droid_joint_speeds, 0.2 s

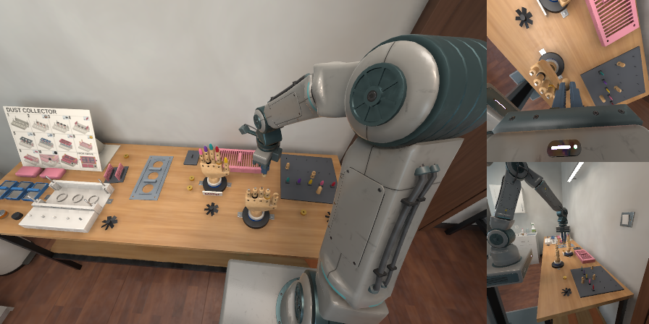R joints 3 16 25 120 -13 45 -36, 455 127 240, 3 -3 -100, 92 -40 4, 8. Torso joints 555. Base. Camera 2 158 784, 66 7 -75, 10 -99 0

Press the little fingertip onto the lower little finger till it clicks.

[-0.09, -0.30, 0.35, 0.26, 0.08, 0.01, -0.60, 1.00, 0.000, 0.000, 0.000, 0.00]
